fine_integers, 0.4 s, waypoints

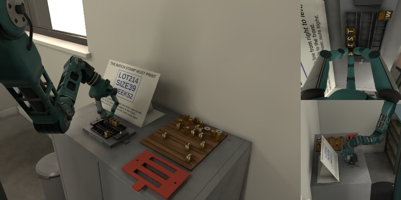R 391 289 949, 10 -13 -99, -96 24 -13, 13, tips 0 -17 152, 14 8 152, -10 6 151. Base. Camera 89 -520 1426, 49 76 -43, 84 -54 0
39099,28912,94923,-19207,24667,-2564,1307,0,-1664,15190,1407,813,15227,-1006,581,15106,0,0,0

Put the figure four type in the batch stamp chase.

39406,28549,94493,-19420,24932,-203,0,0,-1179,14966,695,605,14876,-835,398,15061,-21,0,0
